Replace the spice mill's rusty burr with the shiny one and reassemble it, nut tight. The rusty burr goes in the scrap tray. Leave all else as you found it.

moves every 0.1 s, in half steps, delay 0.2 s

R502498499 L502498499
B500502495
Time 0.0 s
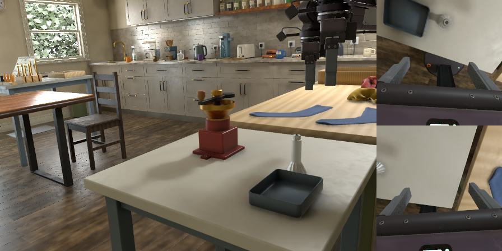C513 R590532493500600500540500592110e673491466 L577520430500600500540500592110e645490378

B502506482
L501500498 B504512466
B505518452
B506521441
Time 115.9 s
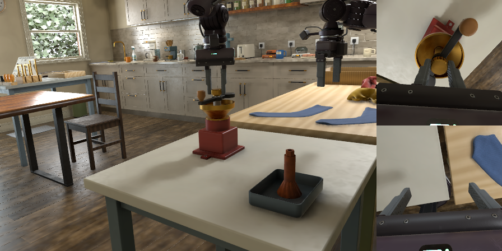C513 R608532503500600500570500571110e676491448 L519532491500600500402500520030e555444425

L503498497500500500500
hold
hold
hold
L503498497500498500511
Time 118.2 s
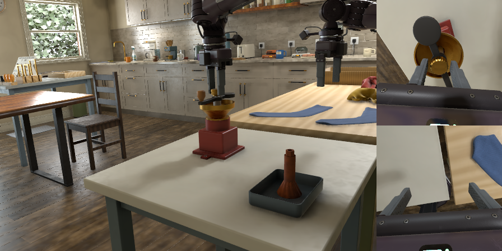C513 R608532503500600500570500571110e676491448 L519532491500600500554500416041e558457419

L504498499500392500500
L504498499500392500500
L503498497500392500500
L503498497501392502500
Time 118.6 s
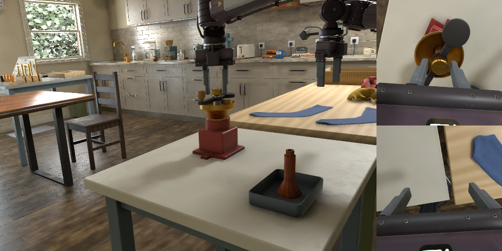C513 R608532503500600500570500571110e676491448 L519532491500600500599500484041e564464418

L501498498501392502500
L501498498500392500500
L502498499500392500500
L501498498501392502500
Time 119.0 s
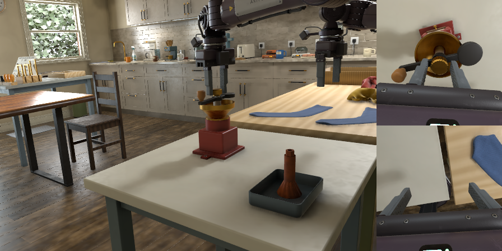C513 R608532503500600500570500571110e676491448 L519532490500600500578500562041e569470416

L501498498501392502500
L503498497500400500479
L501498498500434500500
L501498498500470500500
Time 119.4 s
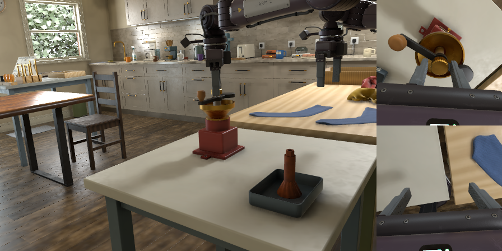C513 R608532504500600500570500571110e676491448 L519532491500600500506500600041e573471417

L501498498500494500500
L501498498500512500500
L501498498500552500500
L501498498500592500500
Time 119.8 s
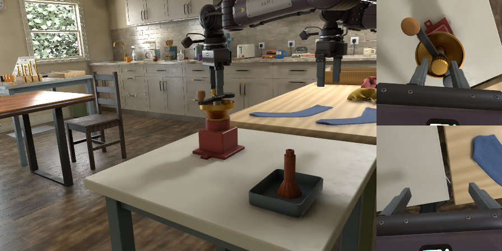C513 R608532504500600500570500571110e676491448 L519532491500600500475500597033e574471418

L501498498500610500500
L501498498500612500500
L501498498500610500500
L501498498500610500500
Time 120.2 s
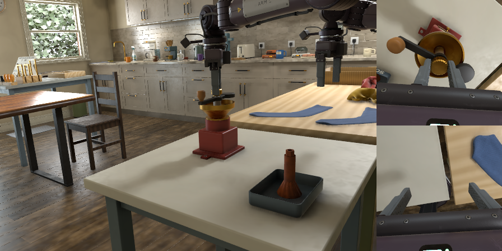C513 R608532503500600500570500571110e676491448 L519532491500600500533500594031e572471417

L501498498500610500500
L501498498500610500500
L501498498500610500500
L501498498500610500500
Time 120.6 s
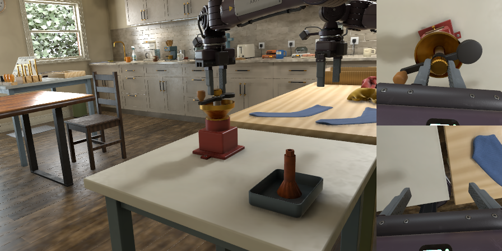C513 R608532503500600500570500571110e676491448 L519532491500600500593500537031e568468417

L501498498500610500500
L501498498500610500500
L501498498500610500500
L503498497500612500500
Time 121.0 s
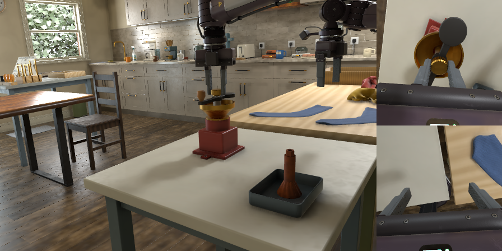C513 R608532503500600500570500571110e676491448 L519532491500600500589500455031e562463418

L503498497500610500500
L503498497500610500500
L503498497500610500500
L503498497500610500500
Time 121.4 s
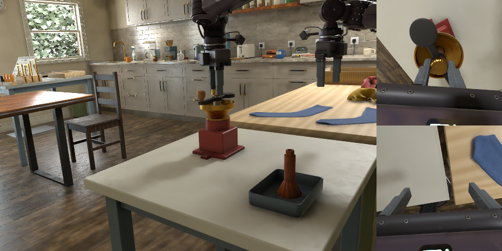C513 R608532503500600500570500571110e676491448 L519532491500600500525500403031e557455420

L503498497500610500500
L503498497500610500500
L503498497500610500500
L503498497500612500500
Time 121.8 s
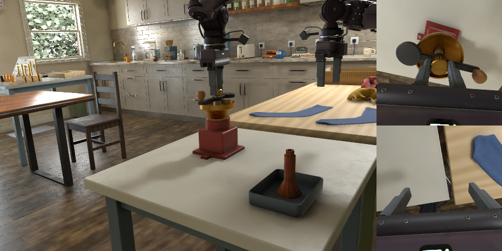C513 R608532503500600500570500571110e676491448 L519533491500600500444500417031e555449423

L503498497500612500500e502492506
L503498497500602500500
L501498496500562500500
L501498496500522500500
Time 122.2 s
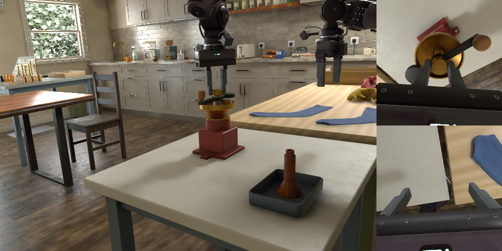C513 R608532503500600500570500571110e676491448 L519533491500600500401500488031e555446425

hold
hold
L503498495500500500500
hold
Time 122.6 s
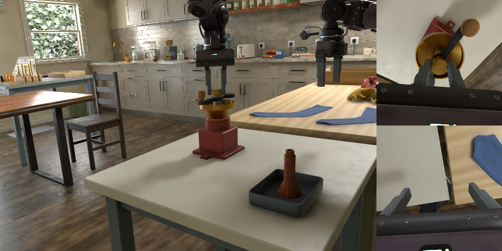C513 R608532503500600500570500571110e676491448 L519533491500600500401500517031e555445425

hold
hold
L503498495500500500500
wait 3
L503498495500500500511
L503498495500498500500
L501498498500494500500
L501498498500486500500
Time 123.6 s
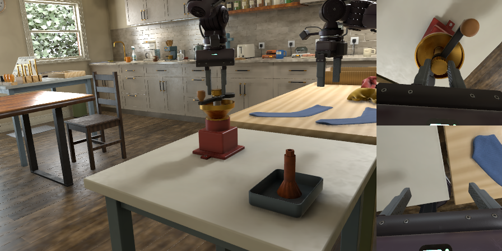C513 R608532504500600500570500571110e676491448 L519533491500600500401500517031e555445425

L503496497500474500500
L505496495500442500500
L505496495500410500500
L505496495501394502500
